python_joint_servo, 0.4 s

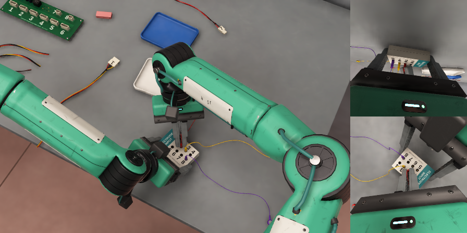R joints 100 12 -112 78 -58 97 -144, 555 -51 43, -46 -21 -87, -42 91 0, 4. L joints 101 17 -115 121 -134 63 -85, 521 -38 20, 56 -26 -79, 43 90 0, 89. Torso joints 550. Camera 219 -176 956, 39 16 -91, 32 -95 -3
right.servo_j([1.740, 0.203, -1.951, 1.356, -1.017, 1.697, -2.518])
right.gripper.move(0.004)
left.servo_j([1.769, 0.298, -2.010, 2.115, -2.342, 1.105, -1.475])
left.gripper.move(0.089)
torso.move(0.550)

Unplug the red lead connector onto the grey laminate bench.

right.servo_j([1.753, 0.205, -1.942, 1.359, -1.009, 1.712, -2.513])
right.gripper.move(0.000)
left.servo_j([1.770, 0.298, -2.010, 2.116, -2.341, 1.107, -1.474])
left.gripper.move(0.080)
